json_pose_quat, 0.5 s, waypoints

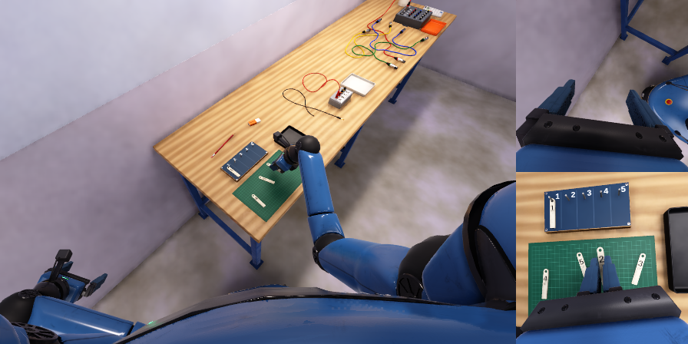R 595 -176 53, 35 35 -87, 70 -71 0, 11. L 308 472 74, 48 7 -88, -44 -84 -31, 94. Base. Head -11 57. Camera 99 -13 806, 53 -10 -84, -19 -98 0
{"right": {"position": [0.595, -0.176, 0.053], "rotation": [0.097, -0.894, -0.368, -0.237], "gripper": 0.011}, "left": {"position": [0.308, 0.472, 0.074], "rotation": [0.101, -0.933, 0.260, -0.227], "gripper": 0.094}, "base": [0.000, 0.000, 0.000], "head": [-0.189, 0.996]}

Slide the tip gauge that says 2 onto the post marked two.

{"right": {"position": [0.634, -0.075, 0.059], "rotation": [0.089, -0.909, -0.328, -0.240], "gripper": 0.000}}
